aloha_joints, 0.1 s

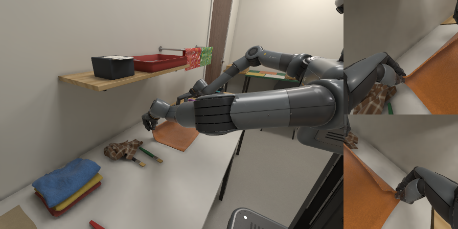R joints 91 54 -129 79 59 1 74, 726 -217 871, 6 20 -98, 96 26 11, 0, tips 19 36 124, 24 54 126, 6 52 125, -13 48 121. L joints 73 47 -91 78 58 -25 56, 734 98 875, 6 -20 -98, -95 27 -12, 0, tips 15 -42 124, 24 -54 126, 6 -52 125, -13 -48 121. Torso joints 648. Base. Camera 262 688 1317, 46 -77 -43, -85 -52 2
[1.267, 0.823, -1.580, 1.365, 1.011, -0.439, 0.982, 0.00, 0.015, -0.042, 0.124, 0.024, -0.054, 0.126, 0.006, -0.052, 0.125, -0.013, -0.048, 0.121, 1.597, 0.941, -2.254, 1.374, 1.029, 0.021, 1.294, 0.00, 0.019, 0.036, 0.124, 0.024, 0.054, 0.126, 0.006, 0.052, 0.125, -0.013, 0.048, 0.121, 0.648, 0.000, 0.000, 0.000]

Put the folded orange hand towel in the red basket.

[1.245, 0.860, -1.554, 1.428, 0.922, -0.459, 1.053, 0.00, 0.023, -0.084, 0.099, 0.022, -0.026, 0.112, 0.006, -0.038, 0.117, -0.013, -0.048, 0.121, 1.528, 1.022, -2.117, 1.437, 0.949, -0.049, 1.262, 0.00, 0.024, 0.079, 0.100, 0.022, 0.024, 0.111, 0.006, 0.039, 0.118, -0.013, 0.048, 0.121, 0.648, 0.000, 0.000, 0.000]
